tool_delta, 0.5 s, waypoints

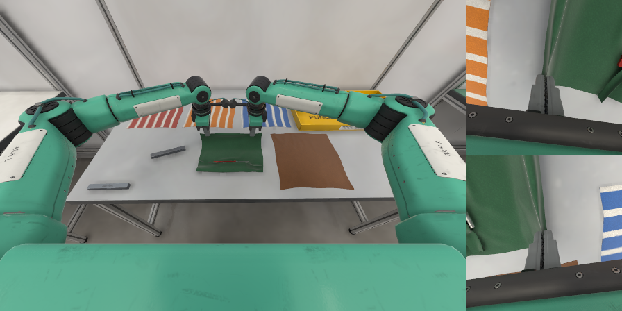R 85 486 505, 0 100 6, 0 -6 100, 2. L -116 486 505, 1 100 7, 2 6 -100, 2. Base. Head 0 52. Camera 1352, 0 79 61, 100 0 0

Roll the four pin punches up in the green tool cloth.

R500454462494500500501 L500546462506500500499 B500500500 E500500
